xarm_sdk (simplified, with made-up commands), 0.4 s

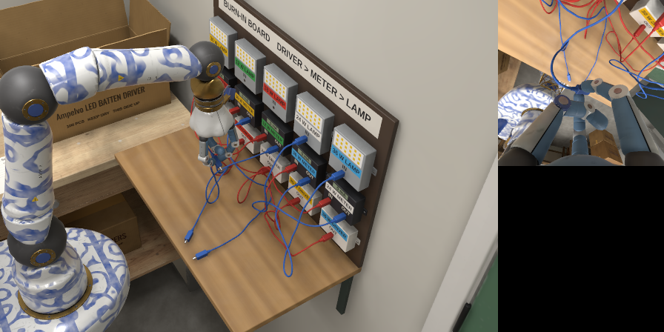R 460 -19 215, 5 -2 -100, 6 -100 3, 18, tips 0 27 100, 11 3 143, -11 2 143. Base. Camera 25 -831 1053, 40 61 -68, 85 -53 2
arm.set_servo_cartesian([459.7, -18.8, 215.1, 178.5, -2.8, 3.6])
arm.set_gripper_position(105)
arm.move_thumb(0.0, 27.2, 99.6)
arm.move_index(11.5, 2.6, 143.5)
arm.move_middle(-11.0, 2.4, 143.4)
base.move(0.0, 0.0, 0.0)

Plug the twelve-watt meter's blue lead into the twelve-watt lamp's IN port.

arm.set_servo_cartesian([513.3, 68.8, 259.0, 168.2, -11.2, 45.0])
arm.set_gripper_position(16)
arm.move_thumb(0.0, 27.8, 100.1)
arm.move_index(-3.3, 1.8, 135.9)
arm.move_middle(3.7, 1.4, 135.8)
